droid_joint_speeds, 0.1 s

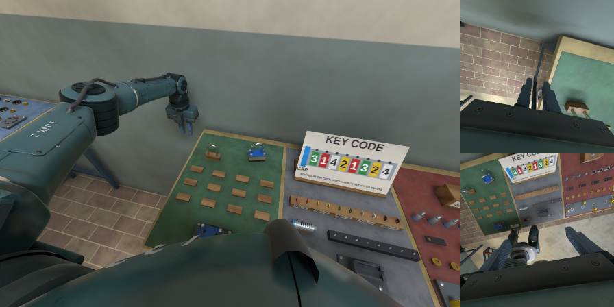R joints 161 46 -121 98 -42 108 -133, 336 -244 1371, 0 0 -100, 0 -100 0, 110. L joints 80 27 -104 34 101 -72 7, 620 334 908, 1 -1 -100, -1 -100 1, 21. Torso joints 484. Base. Head 14 48. Camera 105 20 1410, 65 16 -74, 24 -97 0

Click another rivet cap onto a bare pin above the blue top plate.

[-0.01, -0.01, 0.00, -0.01, 0.00, 0.00, 0.00, 0.00, -0.01, -0.02, 0.01, -0.04, 0.01, 0.00, -0.03, 0.81, 0.000, 0.005, -0.048, 0.01, 0.00, 0.00]
